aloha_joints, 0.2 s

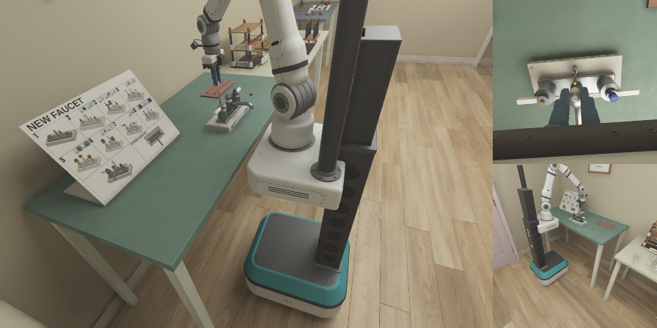R joints 28 13 119 0 48 -26, 436 -204 1037, 1 0 -100, -4 -100 0, 14. Torso joints 525. Base. Camera -87 745 1457, 31 -70 -64, -93 -35 -8
[0.496, 0.220, 2.075, 0.000, 0.840, -0.453, 0.13, 0.525, 0.000, 0.000, 0.000]

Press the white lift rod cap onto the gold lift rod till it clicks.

[0.496, 0.223, 2.075, 0.002, 0.836, -0.454, 0.07, 0.525, 0.000, 0.000, 0.000]
